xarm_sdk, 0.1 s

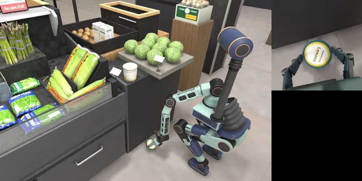R 389 267 43, 54 -5 -84, -3 -100 3, 115. Camera -410 1216 1584, 60 -55 -58, -67 -74 0
arm.set_servo_cartesian([388.7, 267.2, 42.8, 177.8, -32.7, -0.7])
arm.set_gripper_position(707)

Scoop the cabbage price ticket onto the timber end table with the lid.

arm.set_servo_cartesian([389.2, 268.5, 42.7, 174.5, -29.0, -1.0])
arm.set_gripper_position(647)
